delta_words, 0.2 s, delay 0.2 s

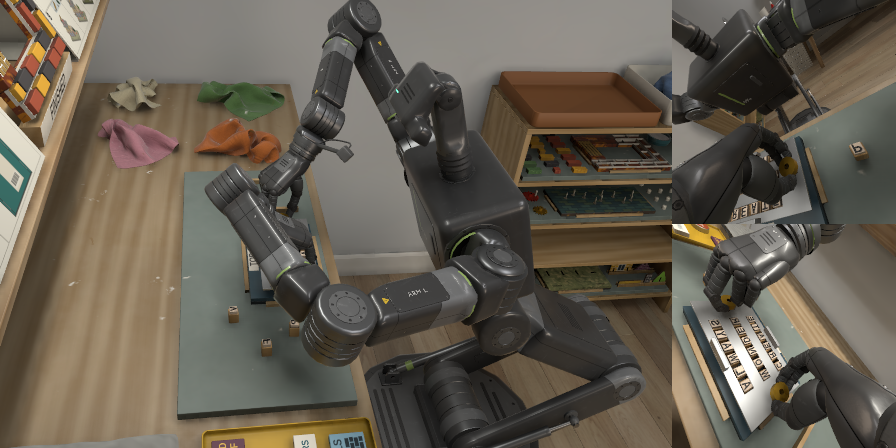R -48 826 1159, 0 100 0, -78 0 -62, 19, tips 15 29 124, 23 65 125, 5 62 125, -10 43 56, -22 42 51. L -20 826 974, 0 100 1, -94 0 -33, 19, tips 15 -31 124, 23 -66 125, 5 -63 125, -10 -43 56, -22 -42 51. Base. Camera 894, 5 58 81, 100 -8 0

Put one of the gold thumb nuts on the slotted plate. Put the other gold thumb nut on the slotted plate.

R near 1 cw 41 close 15t504532487i498482494m500486493r500500500l501500501 L right 1 away 1 cw 41 close 15t503468486i498518494m500513494r500500500l500501500 B500500500
